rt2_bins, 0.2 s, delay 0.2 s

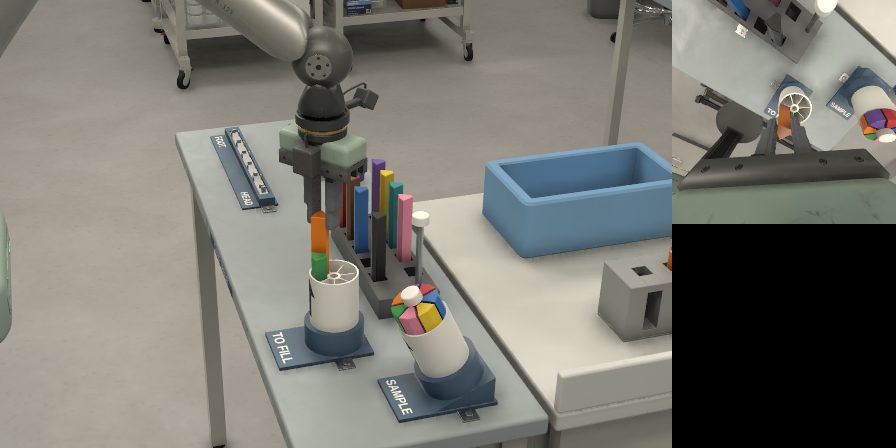R 561 -118 193, 0 0 -100, 61 -79 0, 20. Base. Camera 238 -1338 859, 24 85 -47, 96 -27 0

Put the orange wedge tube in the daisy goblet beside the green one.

0 128 128 117 128 128 128 220 128 128 128
